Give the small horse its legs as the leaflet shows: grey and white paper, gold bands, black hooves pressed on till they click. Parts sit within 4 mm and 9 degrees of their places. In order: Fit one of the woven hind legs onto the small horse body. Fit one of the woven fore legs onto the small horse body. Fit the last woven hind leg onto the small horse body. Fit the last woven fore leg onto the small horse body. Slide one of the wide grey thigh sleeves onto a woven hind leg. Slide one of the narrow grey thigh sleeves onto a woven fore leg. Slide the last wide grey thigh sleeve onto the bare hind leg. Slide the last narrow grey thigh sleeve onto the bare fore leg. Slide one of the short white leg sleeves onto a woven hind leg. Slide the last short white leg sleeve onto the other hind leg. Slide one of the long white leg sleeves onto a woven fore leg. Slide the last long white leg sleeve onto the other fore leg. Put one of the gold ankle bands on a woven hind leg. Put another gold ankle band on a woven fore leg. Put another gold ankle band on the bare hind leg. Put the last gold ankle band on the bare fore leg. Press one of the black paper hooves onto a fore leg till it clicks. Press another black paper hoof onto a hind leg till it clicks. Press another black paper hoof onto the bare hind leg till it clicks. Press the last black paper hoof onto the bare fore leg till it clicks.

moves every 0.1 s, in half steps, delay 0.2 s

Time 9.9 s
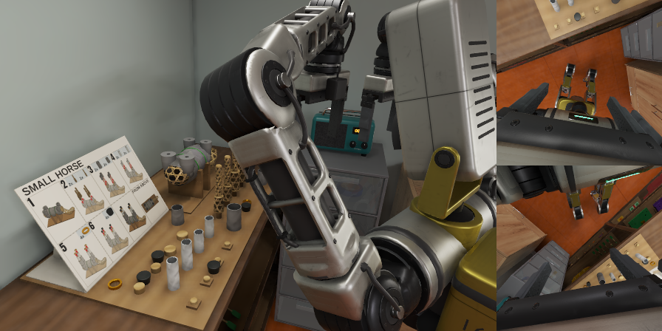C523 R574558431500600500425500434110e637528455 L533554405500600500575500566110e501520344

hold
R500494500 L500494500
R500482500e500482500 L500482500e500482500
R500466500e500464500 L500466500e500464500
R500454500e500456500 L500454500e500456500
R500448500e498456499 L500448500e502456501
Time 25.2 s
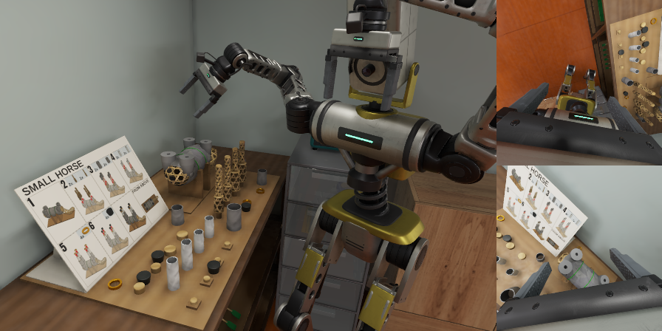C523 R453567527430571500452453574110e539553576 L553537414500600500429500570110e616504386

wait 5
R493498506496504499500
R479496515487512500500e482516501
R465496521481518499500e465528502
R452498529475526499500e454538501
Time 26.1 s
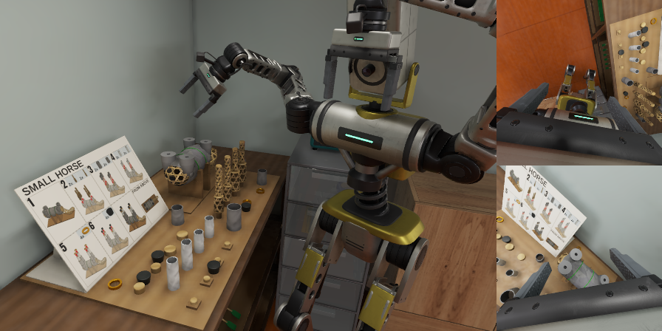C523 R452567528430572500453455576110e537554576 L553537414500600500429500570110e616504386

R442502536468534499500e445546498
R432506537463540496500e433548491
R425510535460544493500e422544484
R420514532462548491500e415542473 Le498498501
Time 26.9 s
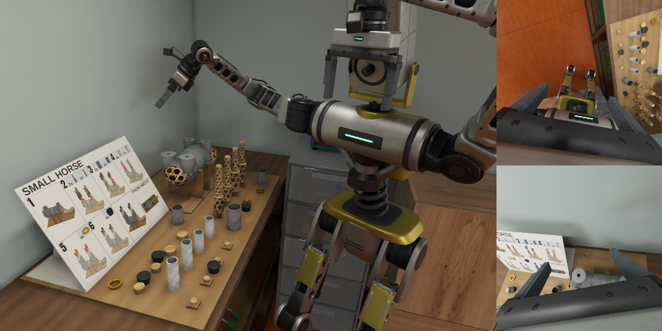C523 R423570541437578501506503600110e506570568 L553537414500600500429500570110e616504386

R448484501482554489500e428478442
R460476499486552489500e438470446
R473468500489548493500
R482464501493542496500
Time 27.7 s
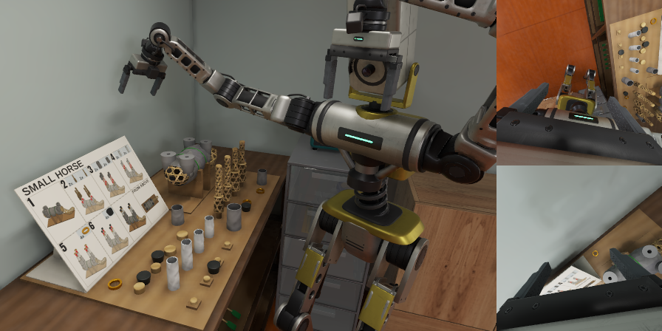C523 R407561542456587520570520569110e483559548 L553537414500600500429500570110e616503386

hold
hold
hold
hold
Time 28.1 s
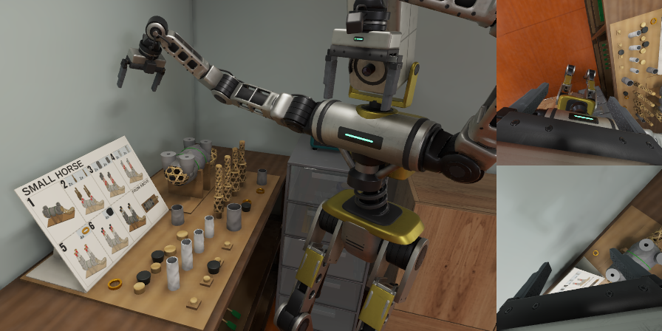C523 R407559543457587523574520564110e483558547 L553537414500600500429500570110e616503386

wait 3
R499518502
R498540507
R498566515
R499584523
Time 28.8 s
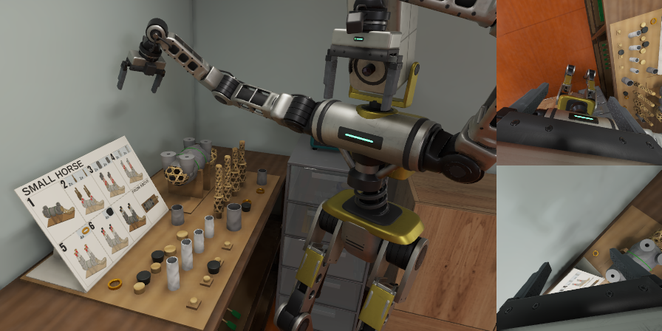C523 R407563543457587523574520564110e484560549 L553537414500600500429500570110e616503386

R498594530
R498596530499500498460
R499598525498500492460e525528522
R499602519497500489460e514520511
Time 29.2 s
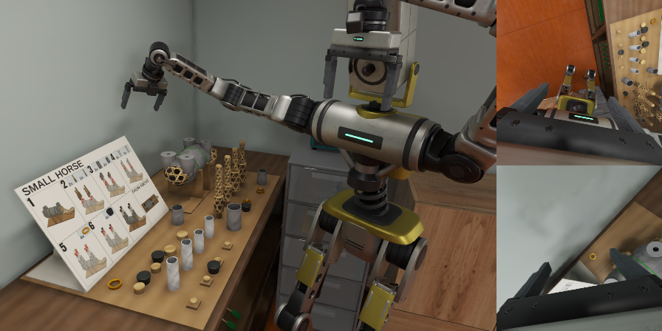C523 R406583549457588523575520564096e491568557 L553537414500600500429500570110e616503386

R498602513496500487480e508514506
R497602509496500487500
R497604503495500485500
R494602493495498483500
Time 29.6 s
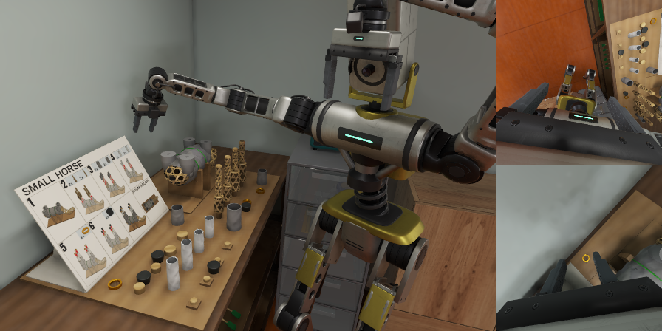C523 R406606553466592521576514563050e493571558 L553537414500600500429500570110e616504386

R492602486495498485500
R490600480495500485500
R491598476493500485500
R490596474494500487500
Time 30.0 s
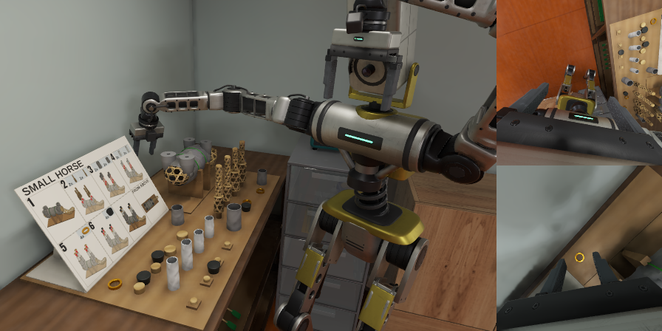C523 R404629550478596517578506563050e487569553 L553537414500600500429500570110e616504386

R491590478497500489500
R494580479497500489500
R497560484498500492500
R500540492499500496500
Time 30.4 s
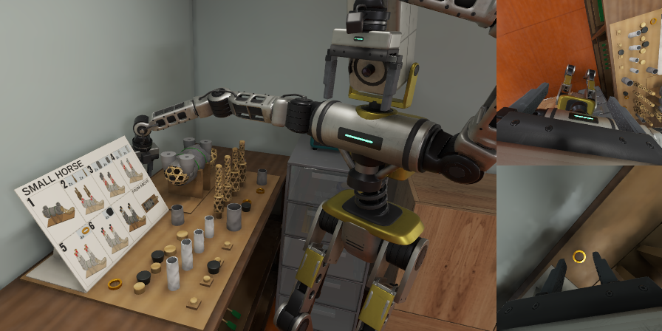C523 R402649545487598514578501563050e477570539 L553537414500600500429500570110e616504386

R499518498
hold
R499500498
hold
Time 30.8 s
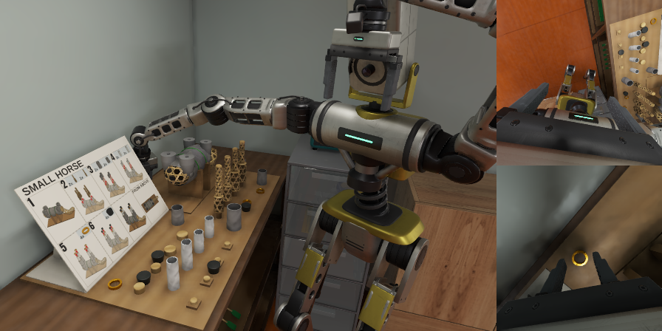C523 R402654544489598514578500563050e475573535 L553537414500600500429500570110e616504386

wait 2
R500512500500500500497
R500524500
R500526500500500500497
R500522500
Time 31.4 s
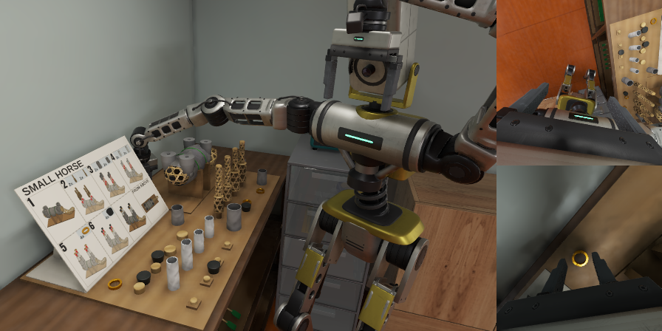C523 R402657544489598514578500563047e475575533 L553537414500600500429500570110e616504386

R500520500500500500497
R500516500
R500508500
hold
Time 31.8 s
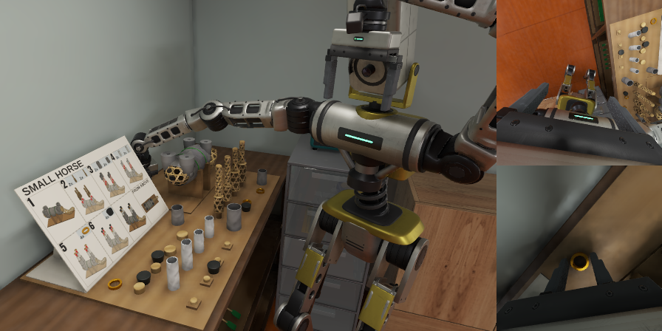C523 R402661544489598514578500562041e474578531 L553537414500600500429500570110e616504386

R500500500
R500500500500500500497
hold
R500500500500500500497
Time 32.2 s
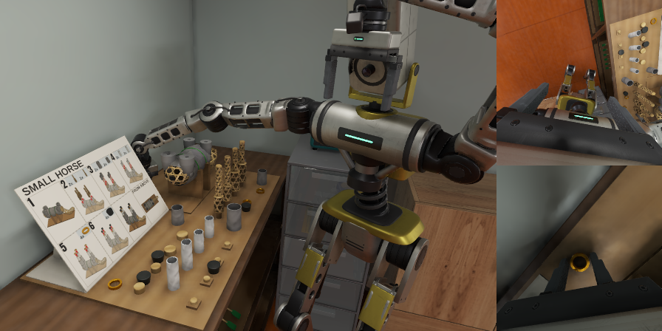C523 R402661544489598514578500563038e474578531 L553537414500600500429500570110e616504386

hold
R500500500500500500497
hold
R500500500500500500497
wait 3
R500480500
R502458501500500500497
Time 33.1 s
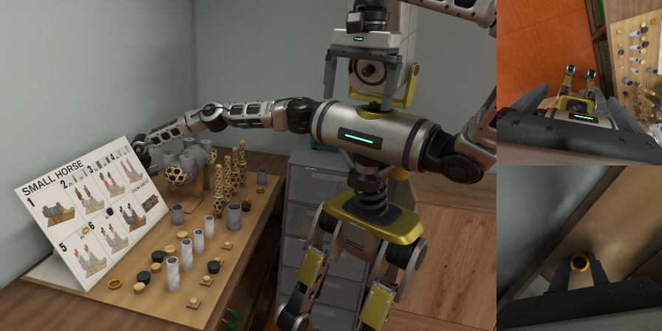C523 R402661544489598514578500563034e474578531 L553537414500600500429500570110e616504386

R509444503
R516438506
R517436509
R518436511
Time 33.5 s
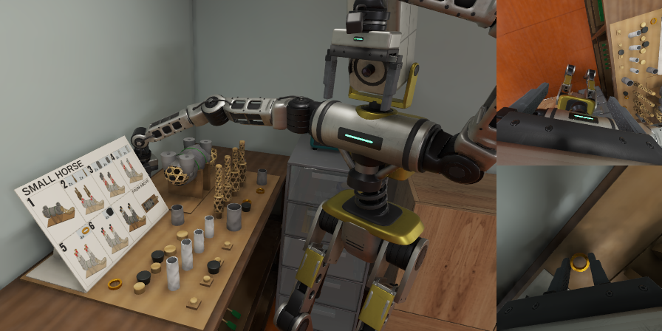C523 R403652544489598514578500563034e478571540 L553537414500600500429500570110e616504386

R517436514
R515438516
R519438515
R524436510500498500500
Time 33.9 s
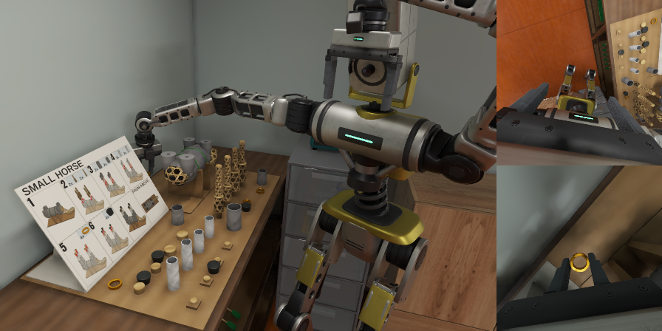C523 R407637547489598514578500563034e484568549 L553537414500600500429500570110e616504386

R530432503500490500500
R537428499499482498500
R538430495499472498500
R537436491500464500500e528518523
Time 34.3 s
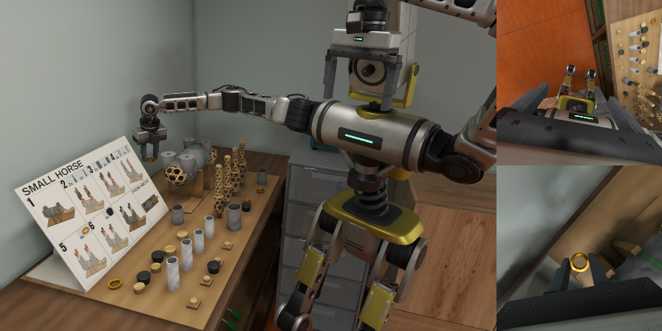C523 R413623549488598513575500567034e491570557 L553537414500600500429500570110e616504386

R537444485500462500500e525518520
R535454479499462498500e519514513
R536462473501460498500
R535468464499460498500
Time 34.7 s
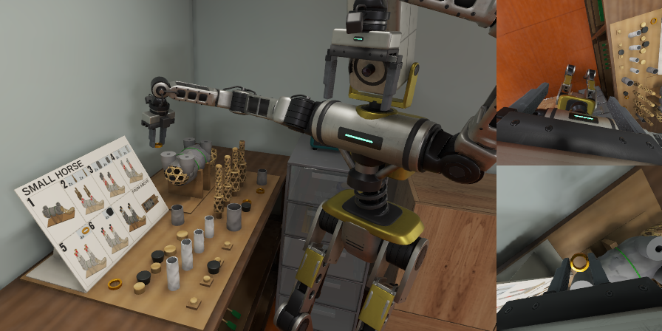C523 R421609546485598509555501583034e497573562 L553537414500600500429500570110e616504386

R536478460499462498500
R533486457500462500500
R530496455500462500500
R530504453499462498500
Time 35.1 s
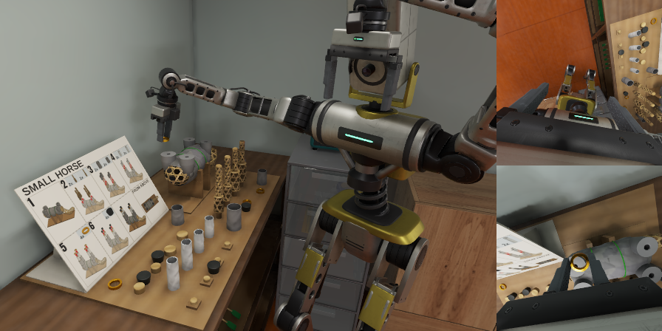C523 R429603538483598505528500596034e500575564 L553537414500600500429500570110e616504386

R528510454499462498500
R525514453499462498500e505508503
R522518454500462500500e502512499
R520518454500462500500
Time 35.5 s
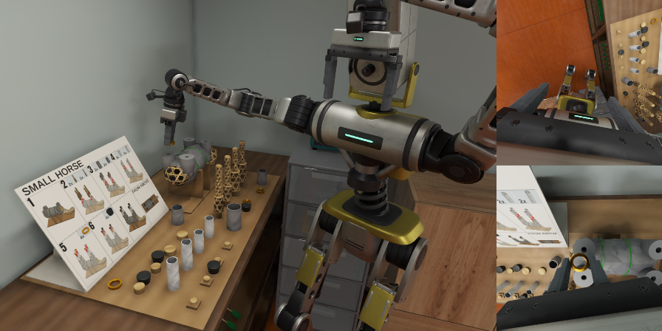C523 R436604529483598500499500600034e502576565 L553537414500600500429500570110e616504386

R522522456500462500500
R522526456498462501500
R520528456498462499500
R518530457499462498500
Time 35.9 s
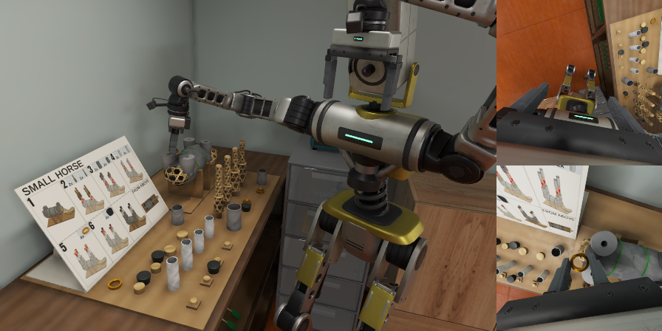C523 R440608518483598495470499595034e503577565 L553537414500600500429500570110e616504386

R520532456500462500500
R522536456500462500500
R523538458500462500500
R523542458500462500500
